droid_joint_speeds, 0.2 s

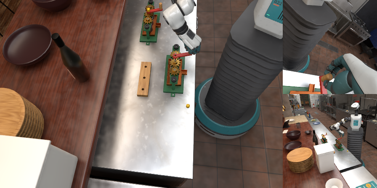R joints 15 60 133 106 -99 -48, 313 -251 204, 3 -4 -100, -19 98 -5, 9, tips 15 32 124, 25 58 126, 5 54 124, -10 43 56, -22 42 51. Torso joints 410. Base. Camera 923 51 1078, -28 -35 -89, -63 77 -11

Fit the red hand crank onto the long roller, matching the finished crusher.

[-0.04, 0.00, 0.01, -0.02, 0.02, -0.02, 1.00, 0.000, 0.000, 0.000, 0.000, 0.000, 0.000, 0.000, 0.000, 0.000, 0.000, 0.000, 0.000, 0.000, 0.000, 0.000, 0.000, 0.000, 0.000, 0.00]
